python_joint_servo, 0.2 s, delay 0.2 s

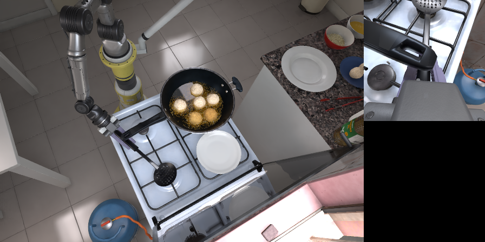R joints 19 1 68 81 86 45 -131, 462 19 54, 52 56 -64, 65 -75 -12, 22. Camera 784 139 1008, -38 11 -92, 16 99 5
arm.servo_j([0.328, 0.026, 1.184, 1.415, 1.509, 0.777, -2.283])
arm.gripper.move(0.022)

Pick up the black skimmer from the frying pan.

arm.servo_j([0.462, 0.056, 1.069, 1.405, 1.321, 0.865, -2.172])
arm.gripper.move(0.000)
